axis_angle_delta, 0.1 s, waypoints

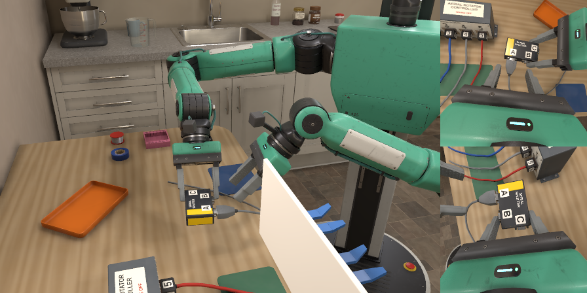R 657 -335 123, 53 33 -78, 53 -85 0, 66. L 659 -238 174, 36 -57 -74, -84 -54 0, 55. Camera 1323 38 653, -80 -38 -47, -43 90 0

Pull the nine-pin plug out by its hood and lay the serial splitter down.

right position: 0.0 0.0 0.0; rotation: 0.11 -0.05 -0.99 0.9; gripper: 5.6
left position: 1.5 -2.4 -4.3; rotation: -0.99 0.04 -0.10 0.4; gripper: 4.6
